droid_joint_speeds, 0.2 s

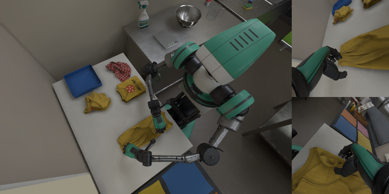R joints 40 30 -53 116 62 -74 -19, 360 31 903, -1 0 -100, 12 99 0, 44, tips 15 17 124, 21 76 125, 4 76 126, -12 77 121, -28 79 109. L joints 68 26 -66 65 83 -58 -38, 609 65 893, 4 3 -100, -41 91 0, 50, tips 15 -14 125, 21 -77 125, 4 -80 125, -12 -78 121, -27 -81 109. Torso joints 291. Base. Camera 629 162 1916, -28 -34 -90, -83 55 5

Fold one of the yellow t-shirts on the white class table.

[0.05, -0.01, 0.03, 0.00, 0.05, -0.05, 0.02, 0.54, 0.000, 0.000, 0.000, 0.000, 0.000, 0.000, 0.000, 0.000, 0.000, 0.000, 0.000, 0.000, 0.000, 0.000, 0.000, -0.05, 0.26, -0.02, 0.42, -0.18, 0.06, 0.55, 0.62, 0.003, -0.034, -0.005, 0.000, 0.013, -0.003, 0.000, 0.006, -0.002, 0.000, 0.000, 0.000, 0.000, 0.000, 0.000, 0.000, 0.000, 0.000, 0.00]
